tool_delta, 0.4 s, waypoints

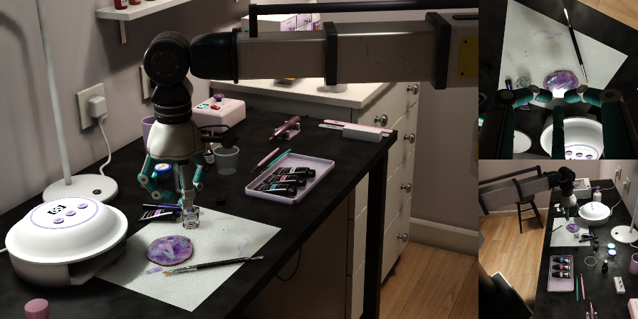R -118 510 985, 0 100 0, -64 0 -77, 20, tips 0 -18 133, 16 9 132, -15 9 132. Camera 604, -2 41 91, 100 4 0

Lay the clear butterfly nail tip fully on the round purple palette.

R500500488500500500501t500501500i500500500m501500500
